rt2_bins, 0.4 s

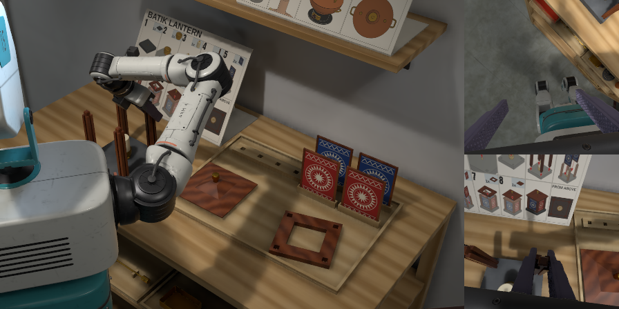R 588 -319 981, 34 -46 -82, -80 -59 0, 20. L 284 112 1211, 0 0 -100, 0 -100 0, 128. Base. Camera -885 -145 1991, 76 -21 -61, -25 -97 1

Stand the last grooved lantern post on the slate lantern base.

0 129 129 124 128 128 130 255 128 128 128 128 128 128 0 128 128 128
